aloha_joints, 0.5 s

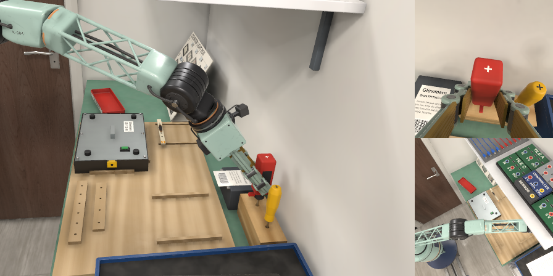R joints 25 57 49 25 40 -40, 1187 -431 155, 64 0 -77, 1 -100 0, 41. Torso joints 31. Base. Camera 834 -1203 739, 22 84 -49, 98 -19 10
[0.431, 0.992, 0.850, 0.438, 0.697, -0.695, 0.24, 0.031, 0.000, 0.000, 0.000]

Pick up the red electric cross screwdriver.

[0.431, 0.973, 0.763, 0.391, 0.794, -0.631, 0.18, 0.031, 0.000, 0.000, 0.000]
